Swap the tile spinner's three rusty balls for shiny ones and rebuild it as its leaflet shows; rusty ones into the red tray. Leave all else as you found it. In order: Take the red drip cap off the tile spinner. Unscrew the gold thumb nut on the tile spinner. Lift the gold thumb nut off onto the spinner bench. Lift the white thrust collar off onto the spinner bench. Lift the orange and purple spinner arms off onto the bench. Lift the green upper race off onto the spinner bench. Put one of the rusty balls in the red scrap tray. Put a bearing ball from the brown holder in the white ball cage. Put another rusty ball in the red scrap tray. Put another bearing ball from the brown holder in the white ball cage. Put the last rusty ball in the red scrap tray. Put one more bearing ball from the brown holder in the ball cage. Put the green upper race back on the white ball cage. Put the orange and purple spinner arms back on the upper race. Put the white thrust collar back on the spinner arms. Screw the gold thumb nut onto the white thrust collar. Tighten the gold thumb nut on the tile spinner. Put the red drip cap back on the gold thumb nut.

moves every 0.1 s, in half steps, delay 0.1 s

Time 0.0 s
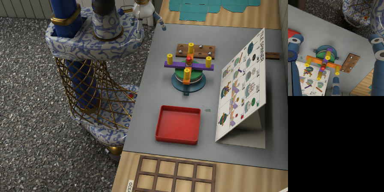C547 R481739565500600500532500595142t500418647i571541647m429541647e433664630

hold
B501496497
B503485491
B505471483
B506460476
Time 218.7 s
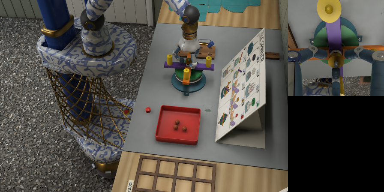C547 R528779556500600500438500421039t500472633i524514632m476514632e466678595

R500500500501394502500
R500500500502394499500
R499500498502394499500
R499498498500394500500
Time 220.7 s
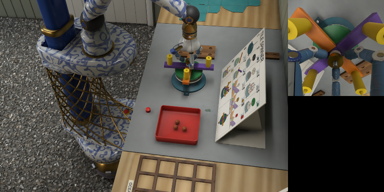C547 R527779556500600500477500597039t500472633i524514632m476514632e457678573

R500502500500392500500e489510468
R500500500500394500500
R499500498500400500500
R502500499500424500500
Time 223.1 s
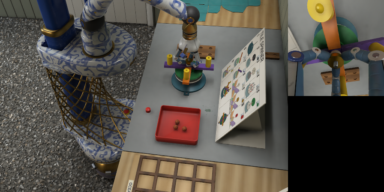C547 R528779556500600500447500585025t500479632i518510631m483510631e454681566

R499498498500604500500
R499498498500604500500
R500496500498604501500
R498496501498604501500
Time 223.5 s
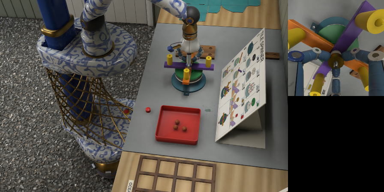C547 R528779556500600500523500597025t500479631i518511631m483510632e456679571

R498498501499602498500
R498498501499602498500
R497496500500604500500
R498496501500604500500
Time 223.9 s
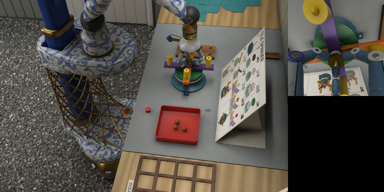C547 R528779556500600500585500553025t500479632i518511631m483510632e458678576

R498496501500604500500
R498498501500604500500
R498498501499604498500
R500496500499604498500
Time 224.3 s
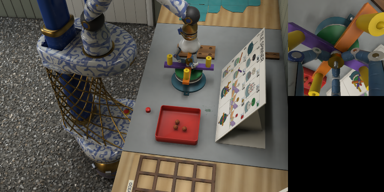C547 R528780556500600500597500477025t500479632i518511631m483510632e460678581

R500496500500604500500
R500496500500602500500
R500496500500604500500
R500496500499604498500
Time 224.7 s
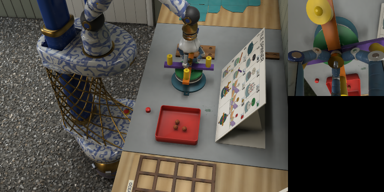C547 R528780556500600500553500415025t500479632i518511631m483510632e462677585

R500496500497604500500
R500496500500600500500
R500496500500586500500
R500496500500570500500
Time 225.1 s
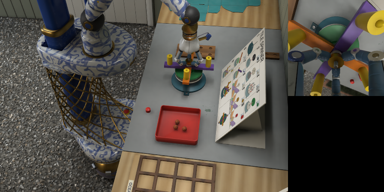C547 R527780556500600500479500402025t500479632i518511631m483510632e464677589

R500496500500554500500
R500496500500542500500t500510494i487492492m514492490
R500496500498538501500t500508495i489493493m512493492
R500496500498536501500t500509494i486493491m513491490
